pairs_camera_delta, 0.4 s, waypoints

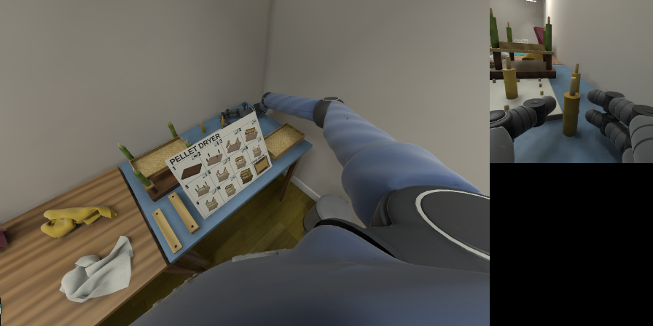R -127 -259 1016, -91 38 -18, -42 -73 54, 41, tips 0 -32 176, 15 31 178, -15 31 178. Base. Camera 1481, 0 -60 -80

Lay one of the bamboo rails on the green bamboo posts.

position x=+0 y=-15 z=-20 rotation rx=-0.9 ry=+0.0 rz=+0.0 grip=+4 thumb thumb_x=+0 thumb_y=-2 thumb_z=+0 index index_x=+0 index_y=+2 index_z=+0 middle middle_x=+0 middle_y=+1 middle_z=+0 | base forward=+0 left=+0 turn_left=+0.0
